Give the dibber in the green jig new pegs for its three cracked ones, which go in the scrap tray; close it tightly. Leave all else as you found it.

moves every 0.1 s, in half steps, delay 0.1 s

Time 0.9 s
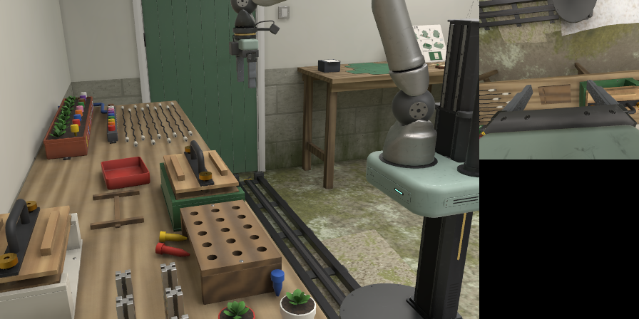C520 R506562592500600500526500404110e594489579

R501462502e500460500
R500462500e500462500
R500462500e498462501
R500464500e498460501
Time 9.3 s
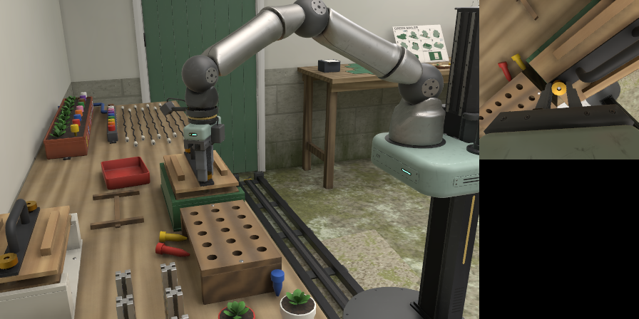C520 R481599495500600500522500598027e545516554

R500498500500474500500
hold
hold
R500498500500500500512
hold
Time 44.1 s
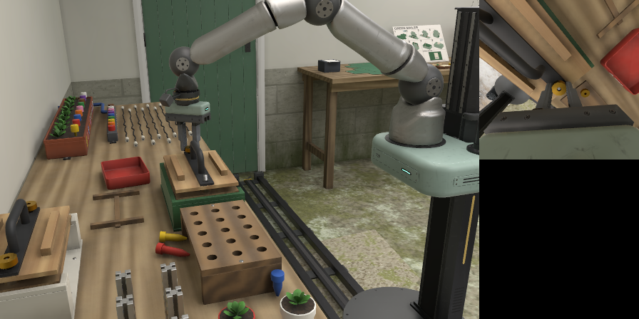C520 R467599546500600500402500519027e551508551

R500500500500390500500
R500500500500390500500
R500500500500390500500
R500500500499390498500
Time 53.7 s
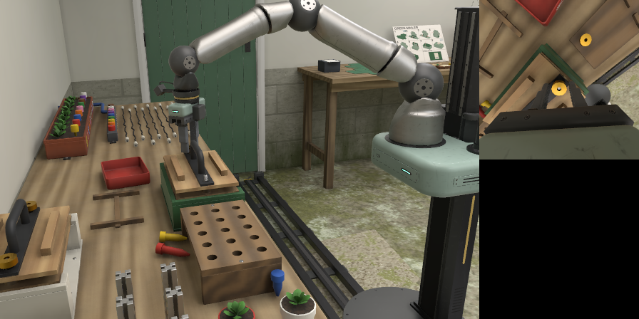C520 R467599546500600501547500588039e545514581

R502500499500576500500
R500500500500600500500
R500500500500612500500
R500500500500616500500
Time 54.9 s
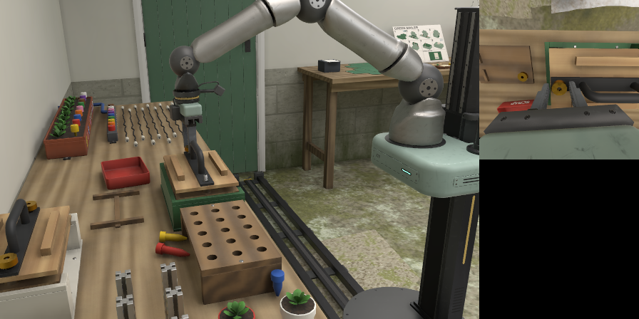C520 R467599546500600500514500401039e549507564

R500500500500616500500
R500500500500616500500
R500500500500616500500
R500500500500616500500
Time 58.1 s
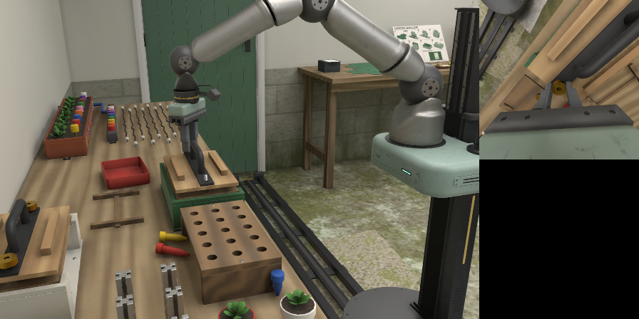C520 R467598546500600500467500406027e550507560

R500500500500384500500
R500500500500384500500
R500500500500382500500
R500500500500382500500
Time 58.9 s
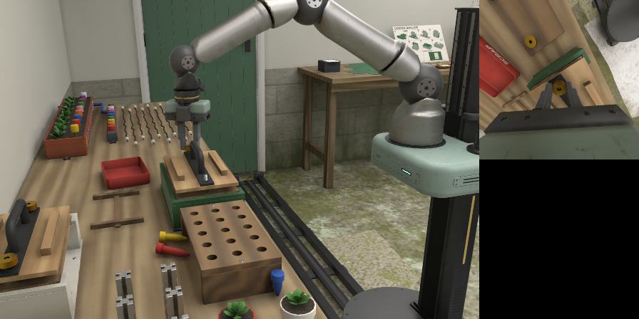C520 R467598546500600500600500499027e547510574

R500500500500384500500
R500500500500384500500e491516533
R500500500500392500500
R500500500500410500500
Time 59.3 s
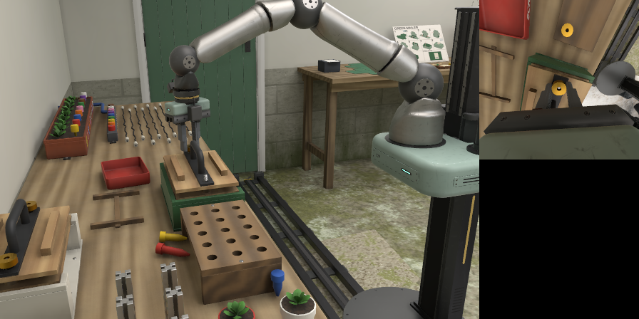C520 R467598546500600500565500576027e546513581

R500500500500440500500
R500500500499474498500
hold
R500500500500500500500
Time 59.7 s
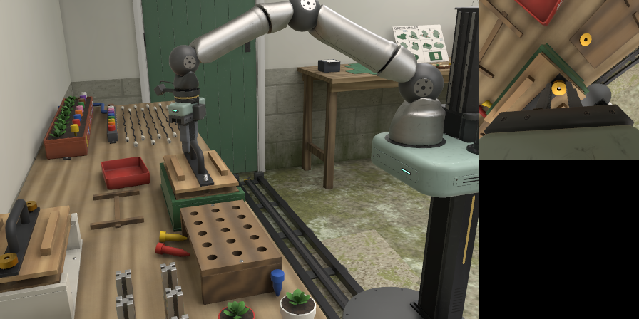C520 R467598546500600500542500591027e545514582

hold
R500500500500500500512
hold
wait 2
R500500500500516500500
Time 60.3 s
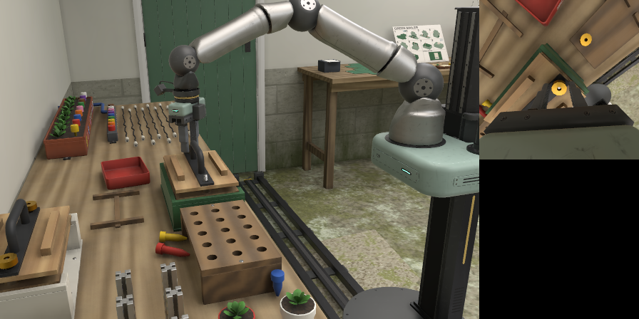C520 R467598546500600500542500591039e545514582

R500500500500546500500
R502500499500578500500
R502500499500600500500
R500500500500612500500
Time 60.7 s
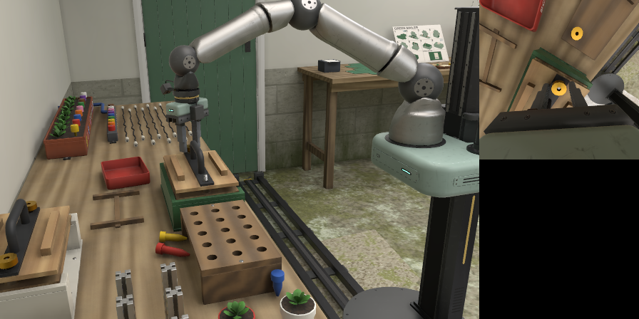C520 R467598546500600500577500564039e546511579

R500500500500616500500
R500500500500616500500
R500500500500618500500
R500500500502616499500
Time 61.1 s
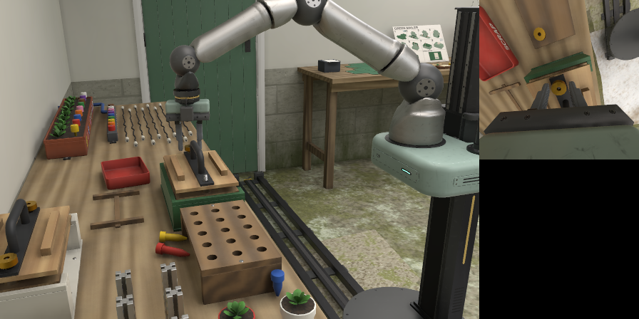C520 R467598546500600500598500481039e548509572

R500498500500616500500e502496477
R500500500500616500500
R500500503500618500500
R499500498500616500500
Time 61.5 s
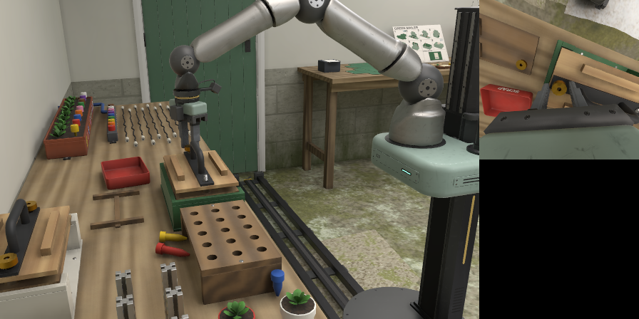C520 R467598546500600500546500411039e549508566

R500500500500616500500
R500500500500616500500
R500500500500616500500
R500500500500616500500
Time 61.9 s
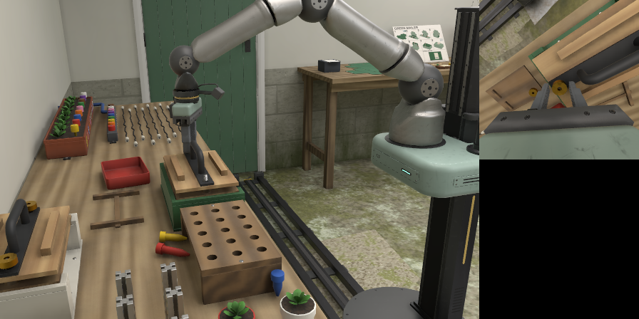C520 R467598546500600500470500405039e550507561

R500500500500616500500
R500500500500616500500
R500500500500618500500
R500500500500618500500
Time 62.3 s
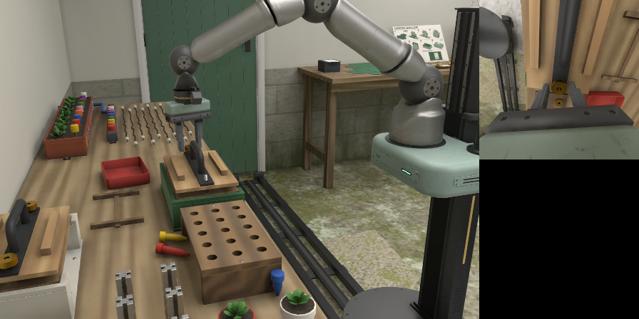C520 R467598546500600500403500474039e551507553

R500500500500616500500
R500500500500616500500
R500502500500616500500
R500502500500606500500
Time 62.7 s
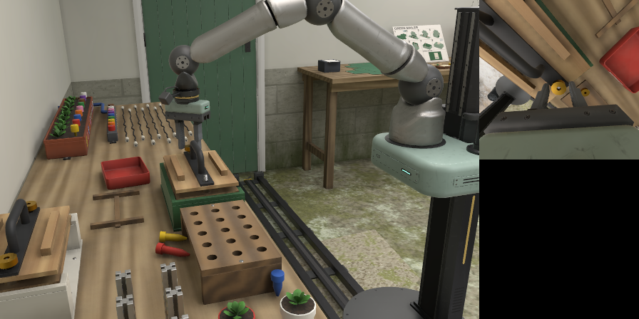C520 R467598546500600500414500550039e551508548

R500500500500588500500e502504483
R500498500500560500500
R500500500500528500500
R502502499500506500484
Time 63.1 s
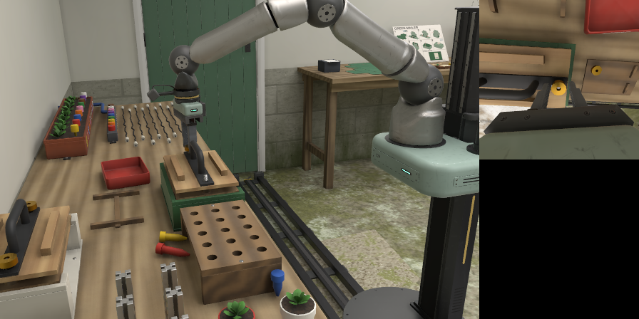C520 R467598546500600500465500594039e552509544

hold
hold
hold
R500498500500482500495
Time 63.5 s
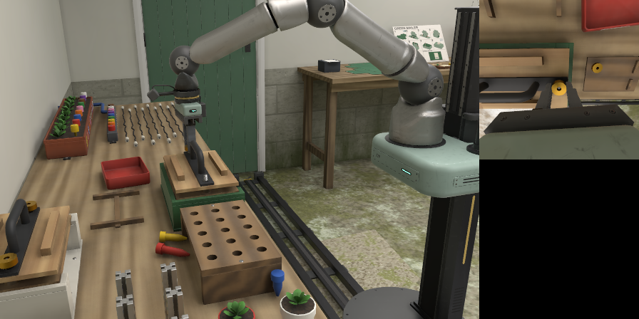C520 R467598546500600500466500594027e552509544

R500498500500454500500
R500498500500424500500
R500498500500398500500
R500498500500386500500
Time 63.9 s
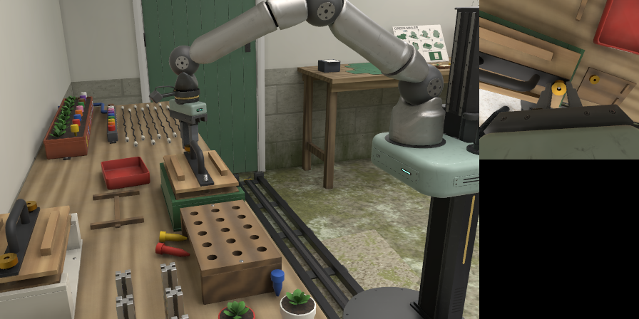C520 R467598546500600500429500571027e552509546

R500498500500384500500
R500498500500384500500
R500498500500384500500
R500498500500384500500
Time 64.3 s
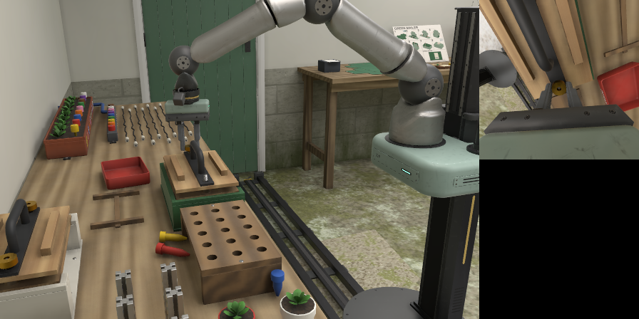C520 R467598546500600500401500489027e551508552

R500498500500384500500
R500498500500384500500
R500498500500384500500
R500498500500382500500e495500538
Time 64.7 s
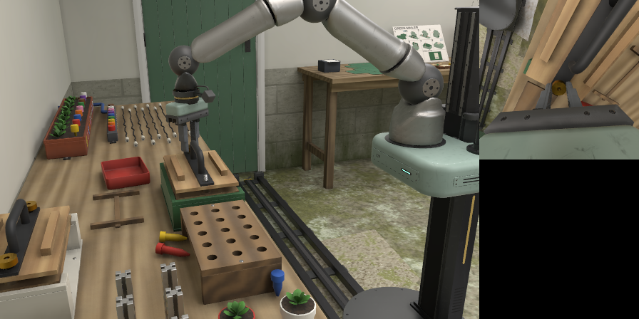C520 R467598546500600500446500416027e550507558

R500498500500382500500
R500498500499384498500
R500498500499384498500
R500498500500384500500
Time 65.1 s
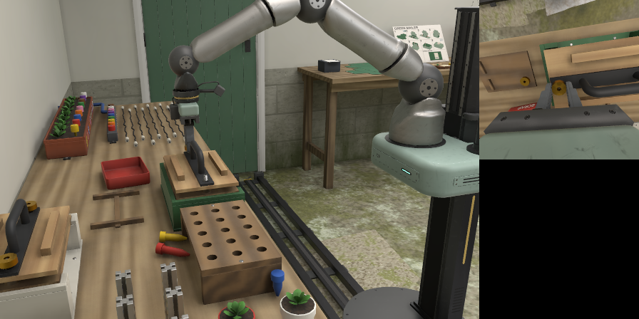C520 R467598546500600500543500410027e548508567

R500498500498384501500
R500498500497384500500
R501498502500382500500
R500498500500382500500
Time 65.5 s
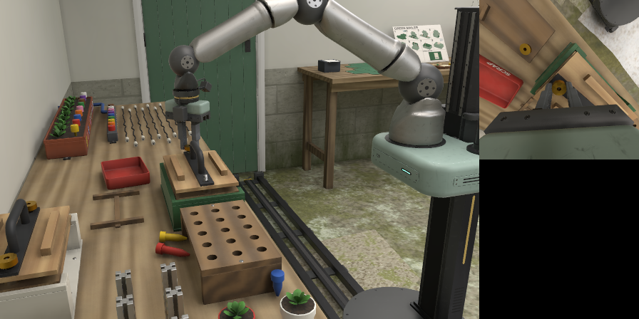C520 R467598546500600500597500477027e547509573

R500498500500384500500
R500498500500384500500
R500498500500384500500
R500498500500394500500
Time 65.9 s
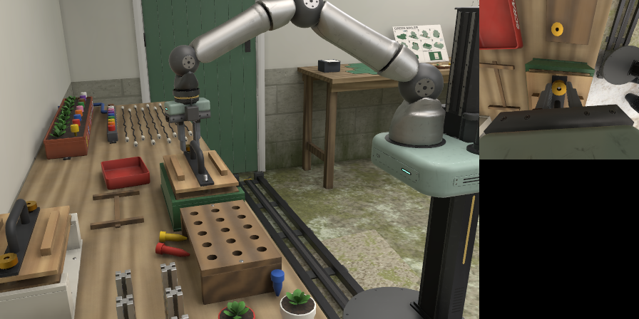C520 R467598546500600500579500561027e546512579

R500498500500410500500
R500498500500438500500
R500498500500472500500
hold
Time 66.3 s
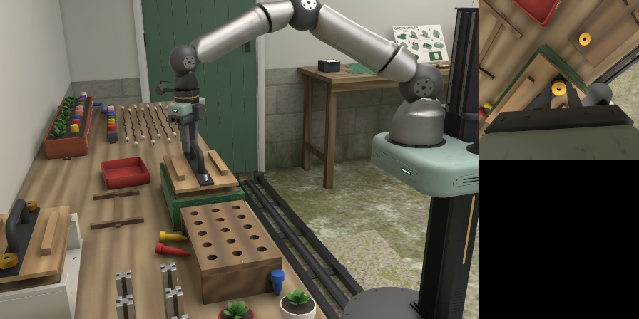C520 R467598546500600500542500591027e546513582

hold
R500498500500502500512
hold
R500500500500500500500
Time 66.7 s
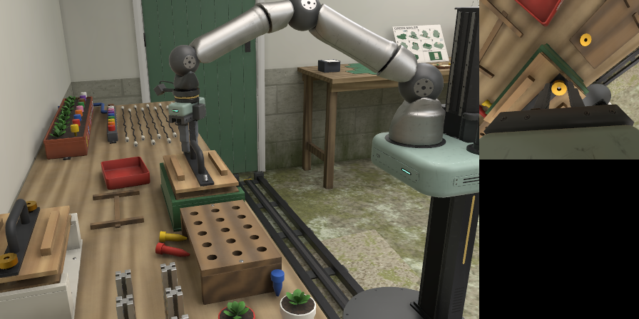C520 R467598546500600500542500591039e546513582

R502502499
R502500499500504500500
R500500500500530500500e500500500
R500500500500558500500
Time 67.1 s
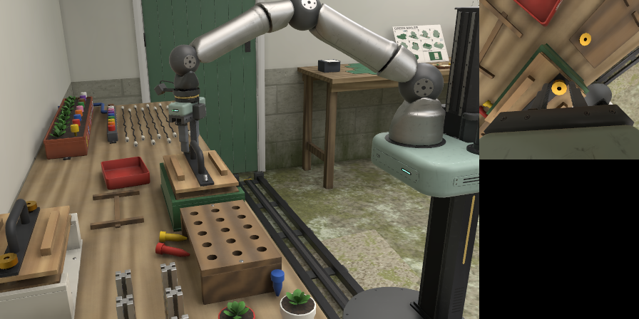C520 R467598546500600500546500589039e546513581

R500500500500584500500
R500500500500600500500
R500500500500608500500
R500500500500610500500
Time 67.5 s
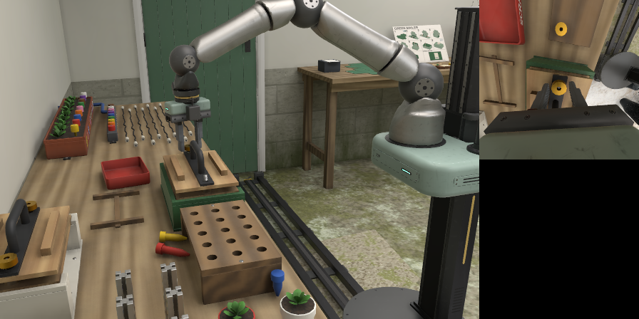C520 R467598546500600500595500531039e547511577

R500500500500608500500
R500500500500608500500
R500500500500608500500
R500500500500610500500
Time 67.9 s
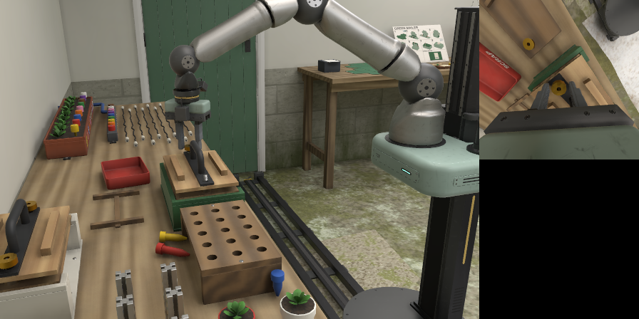C520 R467598546500600500591500459039e548509572

R500500500500608500500
R500500500500608500500
R501500502500608500500e502498480
R500500500500610500500
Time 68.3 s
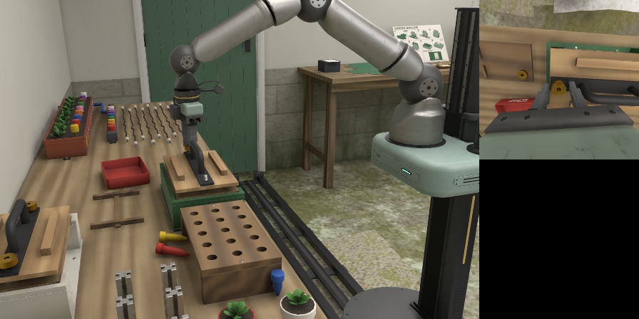C520 R467598546500600500521500402039e549507565

R500500500500608500500
R500498500500608500500
R500500500500608500500
R500500500500608500500
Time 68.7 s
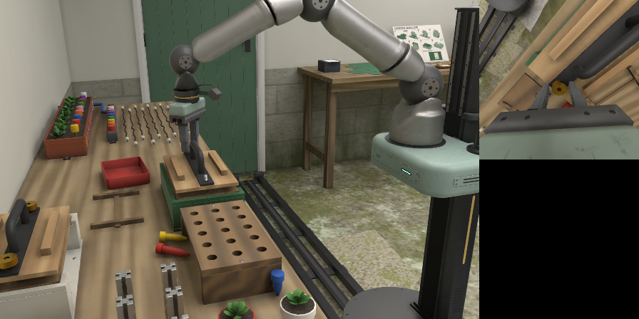C520 R467598546500600500441500419039e550507559

R500500500500610500500
R500500500500610500500
R500500500500608500500
R500500500500604500500
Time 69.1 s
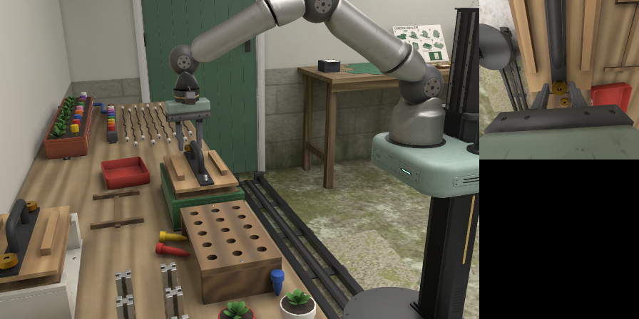C520 R467598546500600500401500490039e551507553

R500500500500590500500
R500500500500572500500
R500502500500542500500
R500502500500512500484
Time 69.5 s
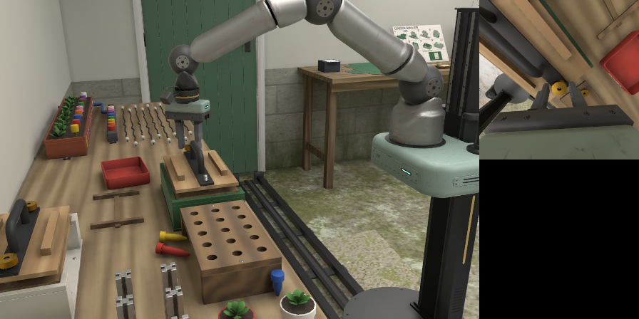C520 R467598546500600500409500540039e551508549

hold
hold
hold
R500500500500496500500
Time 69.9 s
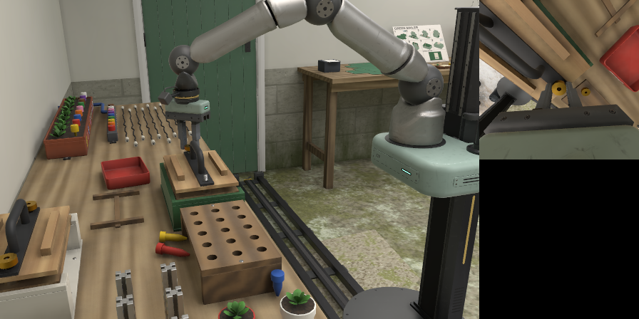C520 R467598546500600500409500542027e551508549

R500500500500470500495
R500500500500438500500
R500500500500412500500
R500500500500394500500
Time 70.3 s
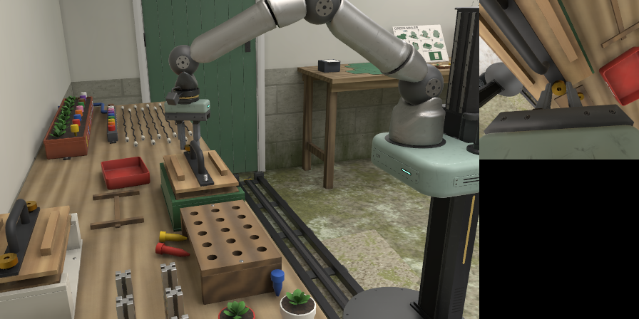C520 R467598546500600500401500511027e551508550

R500500500500388500500
R500500500500386500500
R500500500500386500500e495496538
R500500500500386500500
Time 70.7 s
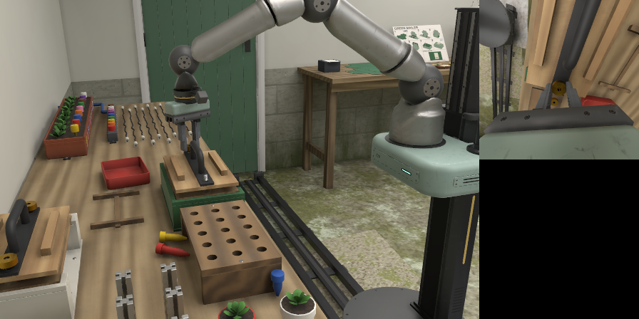C520 R467598546500600501435500424027e550507559

R500500500499386498500
R500500500499386498500
R500500500500386500500
R500500500500386500500
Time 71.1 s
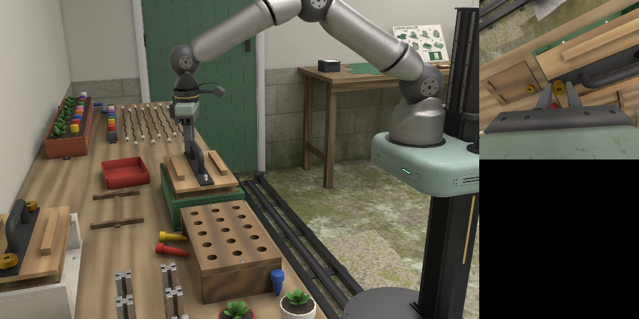C520 R467598546500600500517500401027e549507565

R500500500499386498500
R500500500500386500500
R500500500500386500500
R500500500499386498500
